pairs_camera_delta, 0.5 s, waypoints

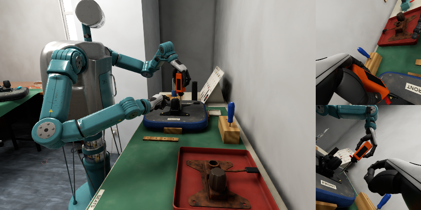R 31 27 874, 51 53 68, 49 -83 28, 0, tips 33 78 94, 29 110 121, 5 40 64. L 128 -117 1036, 6 94 34, -74 -19 65, 36, tips 16 -21 124, 21 -72 126, 4 -73 125. Base. Camera 492, -5 -95 -32

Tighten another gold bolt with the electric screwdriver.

R: position x=+0 y=+0 z=+0 thumb thumb_x=+0 thumb_y=+0 thumb_z=+0 index index_x=+0 index_y=+0 index_z=+0 middle middle_x=+0 middle_y=+0 middle_z=+0 | L: position x=-38 y=+4 z=-1 rotation rx=+1.2 ry=+19.5 rz=+5.9 grip=-15 thumb thumb_x=+2 thumb_y=-31 thumb_z=-10 index index_x=+0 index_y=+22 index_z=-6 middle middle_x=+0 middle_y=+6 middle_z=-2
